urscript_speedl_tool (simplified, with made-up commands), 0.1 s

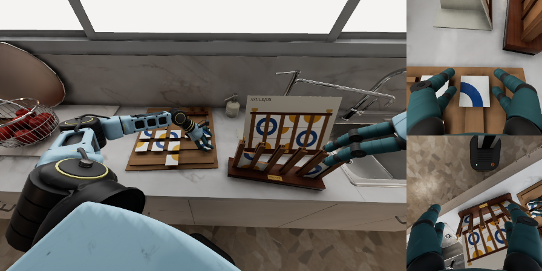R 306 226 117, 0 100 0, -85 0 52, 112, tips 19 -66 131, 19 66 131, -19 66 131, -19 -66 131. L 24 557 445, 61 79 2, 4 0 -100, 66, tips 18 41 131, 19 -41 131, -19 -41 131, -19 42 131. Base. Head 32 49. Camera 1532, 0 75 66, 100 0 0

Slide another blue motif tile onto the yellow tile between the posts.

right: speedl(in_tool([0.000, 0.000, 0.000, 0.00, 0.00, 0.00]), a=5)
right: rq_move(0)
right: set_thumb([0.000, 0.000, 0.000])
right: set_index([0.000, 0.000, 0.000])
right: set_middle([0.000, 0.000, 0.000])
right: set_ring([0.000, 0.000, 0.000])
left: speedl(in_tool([-0.013, 0.000, 0.007, 0.00, 0.00, 0.00]), a=5)
left: rq_move(103)
left: set_thumb([0.000, 0.000, 0.000])
left: set_index([0.000, 0.000, 0.000])
left: set_middle([0.000, 0.000, 0.000])
left: set_ring([0.000, 0.000, 0.000])
set_base([0.000, 0.000, 0.00])
set_head([0.00, 0.00])
